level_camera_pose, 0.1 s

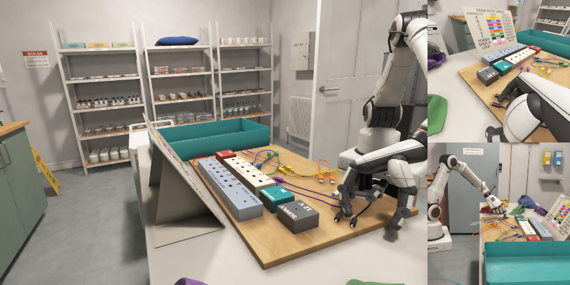R 344 339 467, -26 88 -39, -73 8 67, 45, tips 21 21 176, 21 112 176, 9 62 106, -14 57 94, -30 55 84. Base. Camera 388, -2 29 96, 100 6 0
R586585367474588461427508567045t500500500i500500500m500500500r500500500l500500500 B500500500

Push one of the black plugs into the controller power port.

R585586368474588460427508567045t499500500l500499500
